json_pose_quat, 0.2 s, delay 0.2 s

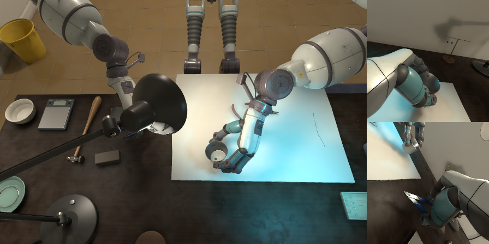R 732 -290 61, 40 -15 -91, 78 57 25, 26, tips 23 25 153, 22 88 155, 9 56 79. L 825 -22 74, 15 -69 -71, -98 -18 -3, 55, tips 22 -19 153, 30 -94 154, 6 -93 154. Camera 1100 -86 741, -50 -5 -87, -3 100 -5
{"right": {"position": [0.732, -0.290, 0.061], "rotation": [0.215, 0.465, 0.858, 0.030], "gripper": 0.026, "thumb": [0.023, 0.025, 0.153], "index": [0.022, 0.088, 0.155], "middle": [0.009, 0.056, 0.079]}, "left": {"position": [0.825, -0.022, 0.074], "rotation": [0.232, 0.706, -0.596, 0.303], "gripper": 0.055, "thumb": [0.022, -0.019, 0.153], "index": [0.030, -0.094, 0.154], "middle": [0.006, -0.093, 0.154]}}

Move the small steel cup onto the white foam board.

{"right": {"gripper": 0.011, "thumb": [0.023, 0.034, 0.151], "index": [0.023, 0.078, 0.153]}, "left": {"position": [0.814, 0.030, 0.079], "rotation": [0.203, 0.664, -0.692, 0.199], "gripper": 0.040, "thumb": [0.022, -0.027, 0.152], "index": [0.030, -0.088, 0.154], "middle": [0.006, -0.090, 0.154]}}
